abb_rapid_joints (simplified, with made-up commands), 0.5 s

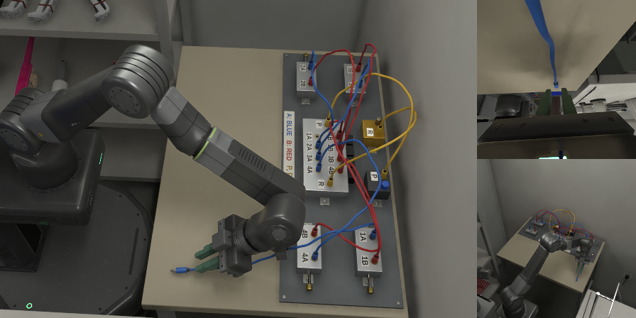R joints 21 57 59 -19 105 -25, 484 -303 847, -71 -7 -70, 10 -99 -1, 20. Torso joints 329. Base. Camera 584 -811 1948, -3 57 -82, 100 5 0
MoveAbsJ [20.9,56.6,59.1,-19.1,105.3,-25.0], v10, fine, tool0;
g_MoveTo 19.6;
Set_torso [329.1];
Set_base [0.0,0.0,0.0];

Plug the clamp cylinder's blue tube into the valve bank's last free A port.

MoveAbsJ [21.6,54.8,65.3,-19.8,100.5,-24.6], v50, fine, tool0;
Set_base [0.0,-0.1,0.0];
